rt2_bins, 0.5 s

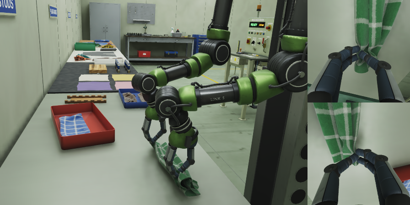R 388 -123 869, 13 2 -99, 98 13 13, 0, tips 0 -9 143, 12 2 145, -12 2 145. L 364 128 871, 12 1 -99, -99 -5 -12, 0, tips 0 7 145, 12 -6 147, -12 -5 147. Base. Camera 618 836 1316, -22 -93 -29, -97 22 4

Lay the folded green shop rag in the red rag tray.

0 121 128 142 129 111 122 255 128 128 128 128 128 128 128 128 128 123 129 142 128 111 131 255 128 128 128 128 128 128 128 128 128 128 128 128
